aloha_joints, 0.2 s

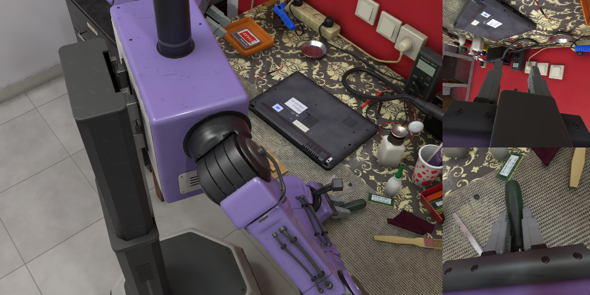R joints 36 52 85 122 -45 88 75, 403 -160 20, 77 -3 -64, -4 -100 0, 22. L joints 71 138 72 132 144 39 -107, 296 424 202, 68 -46 -58, 56 83 0, 42. Torso joints 784. Base. Camera -107 -685 1096, 21 59 -78, 94 -34 -1
[1.234, 2.415, 1.260, 2.297, 2.515, 0.678, -1.868, 0.45, 0.622, 0.912, 1.477, 2.136, -0.787, 1.539, 1.313, 0.23, 0.784, 0.000, 0.000, 0.000]

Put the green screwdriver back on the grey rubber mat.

[1.233, 2.413, 1.261, 2.296, 2.515, 0.678, -1.866, 0.45, 0.622, 0.909, 1.476, 2.133, -0.787, 1.540, 1.314, 0.37, 0.785, 0.000, 0.000, 0.000]
